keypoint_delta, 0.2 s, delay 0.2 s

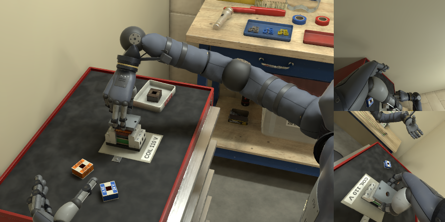R -117 824 1024, -6 100 2, -29 0 -96, 51, tips 15 14 125, 23 80 126, 6 80 125, -10 42 56, -22 42 51. L -195 664 625, 18 -16 97, 95 -21 -22, 96, tips 15 12 123, 21 -106 124, 4 -106 125, -13 -107 122, -28 -104 102. Camera 918, 0 61 79, 100 0 0

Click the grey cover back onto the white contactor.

R500505499495501486504501515t502522496i499488498m499489497r500500500l500500500 L500500499500500501500500501
